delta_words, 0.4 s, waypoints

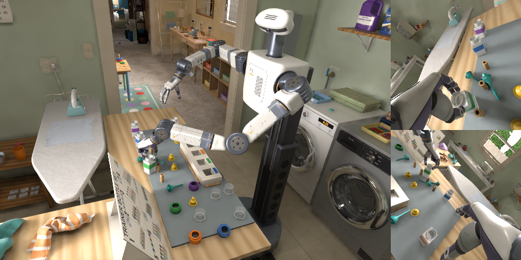R -121 638 1463, 0 100 0, -76 0 -65, 96, tips 15 -12 123, 21 106 124, 4 106 125, -13 107 122, -28 104 102. L -202 763 1035, 0 100 0, 90 0 -44, 35, tips 15 -21 125, 24 -71 125, 6 -71 125, -10 -40 66, -21 -39 59. Base. Camera 866, 2 50 86, 100 -4 0

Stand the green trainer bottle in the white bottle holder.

R right 0 L up 13 close 18t500486497i499508499m500508498r500500498l501500498 B500500500
